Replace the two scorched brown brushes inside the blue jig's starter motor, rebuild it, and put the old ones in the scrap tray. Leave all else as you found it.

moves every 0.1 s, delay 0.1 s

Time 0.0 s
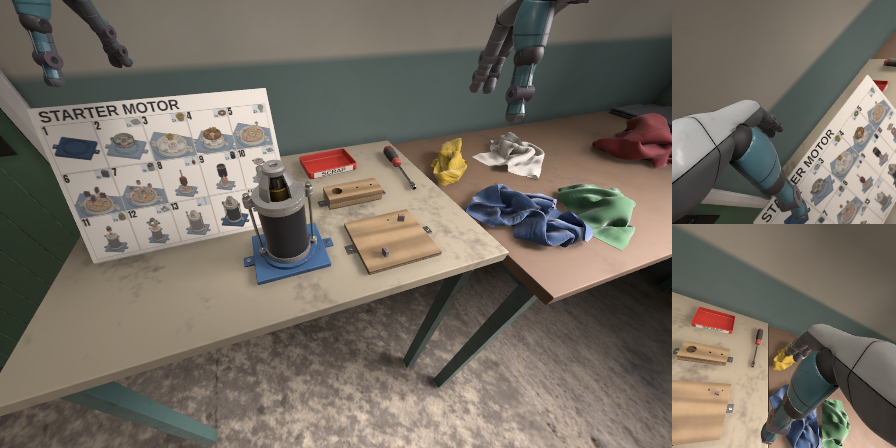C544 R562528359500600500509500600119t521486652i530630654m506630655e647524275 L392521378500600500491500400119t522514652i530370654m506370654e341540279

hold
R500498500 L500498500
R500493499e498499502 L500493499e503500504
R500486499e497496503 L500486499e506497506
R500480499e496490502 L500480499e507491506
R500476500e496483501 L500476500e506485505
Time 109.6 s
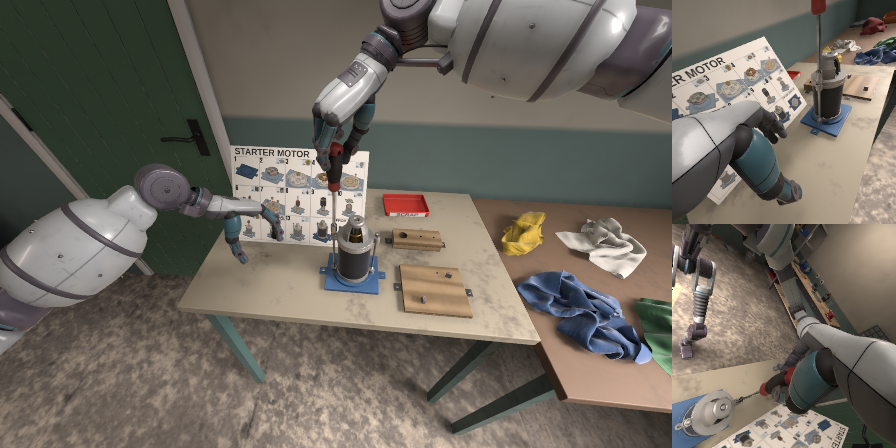C544 R497557361484598512421494439011t525537653i524582654m509555579e614520311 L449619361524595480434500425084t522494653i534390655m509390654e350598267

R500490500501531499500e523478479
R499496500501545500500e530469471
R499498499501545501500e524465471
R499499500501540501500
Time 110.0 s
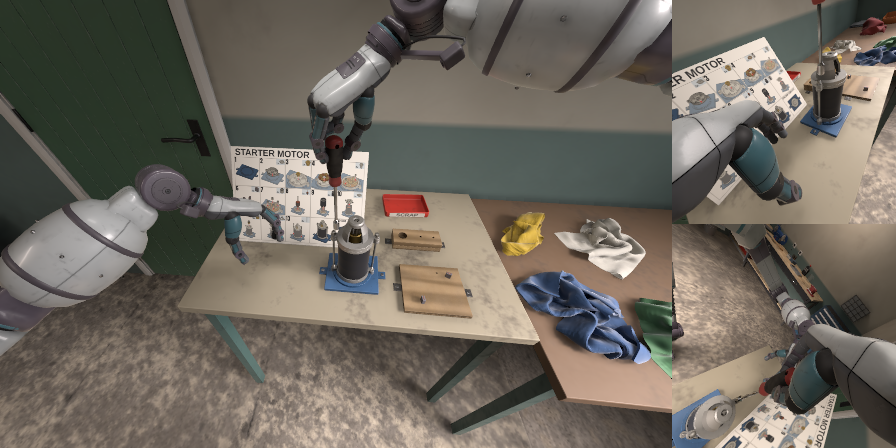C544 R497554362491598517405496470011t525537653i524582654m509555579e620513305 L449619361524595480434500425084t522494653i533390655m509390654e350599267

R498500501501537501500e507458477
R498498502501536501500
R499499500501534501500
R499501500501533501500e486455485
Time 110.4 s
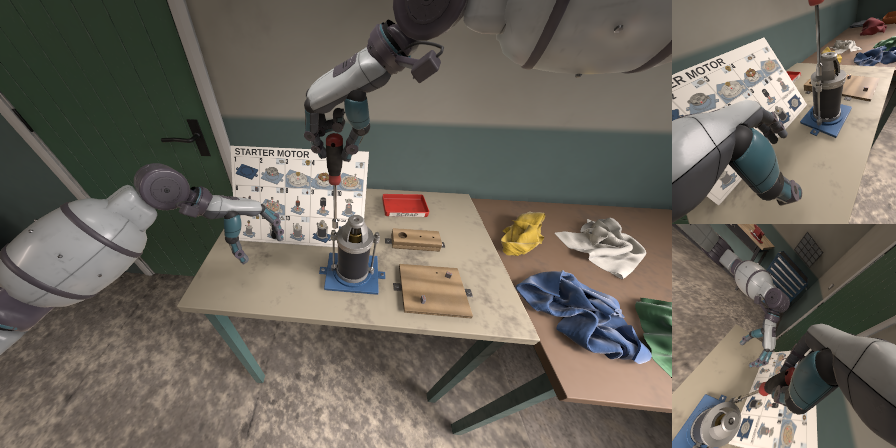C544 R497553362500598519403496523011t525537653i524582654m509555579e623495296 L449619361524595480434501424084t522494653i533390655m509390654e350599267

R499499500502533500500e484464491
R498499501501535500500e485485503
R498501501501537500500e487508516
R499501503501538500500e484520525
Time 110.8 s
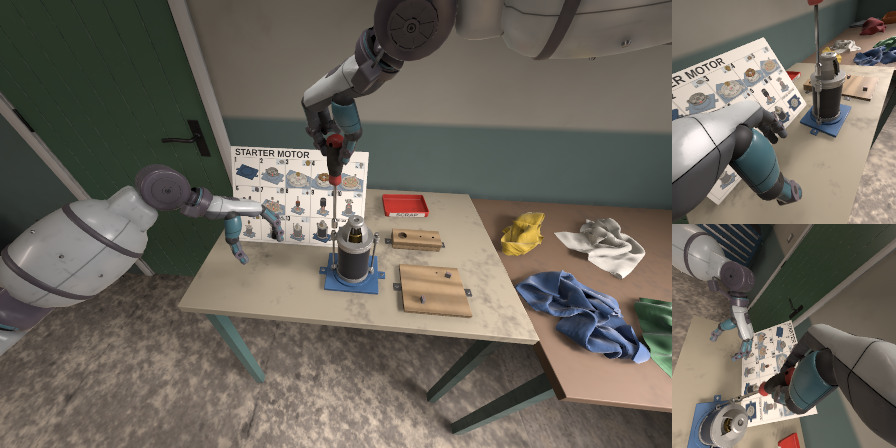C544 R497554362509598517424495565011t525537653i524582654m509555579e618483294 L449619361524595480434500425084t522494653i534390655m509390654e350599268

R499501502501542499500e472510527
R498500502501548499500
R497499501501554499500e439474521
R496500501501559499500e431473520
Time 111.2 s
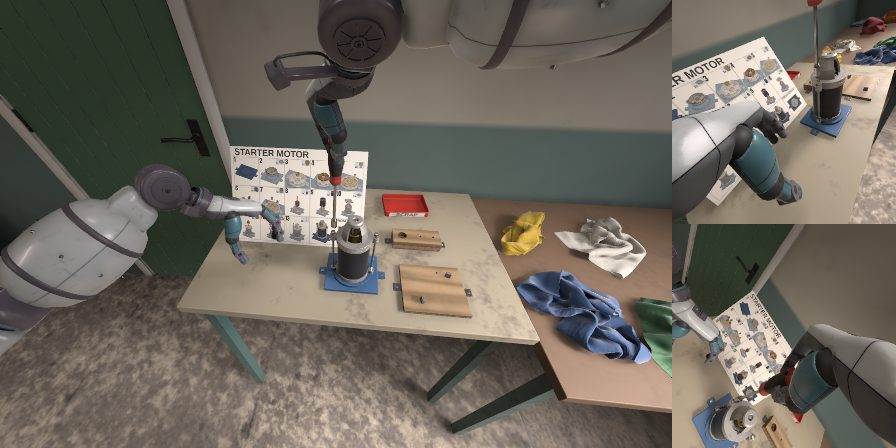C544 R497555362516598509473496596011t525537653i524582654m509555579e607486303 L449619361523595480434500425084t522494653i534390655m509390654e350599267

R498501502501561498500e426474517
R499501502501561498500e428480514
R500500502500561498500e436491514
R500501501500561498500t503541482e439492510
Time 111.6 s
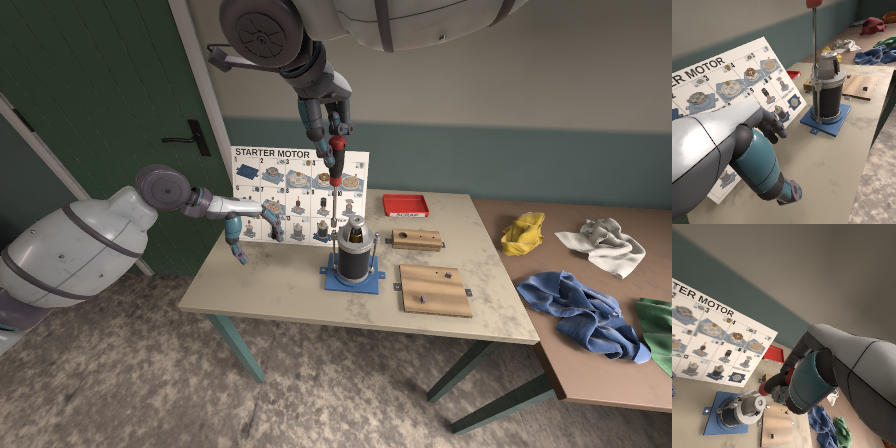C544 R497555363517598494553496585011t525537653i524582654m509555579e581477310 L449619361523595480434500425084t522494653i534390655m509390654e351599268

R500501501500562498500e444494507
R500501501500563498500e456503508
R500501500499559499500e469509509
R501501501499549499500e481507506
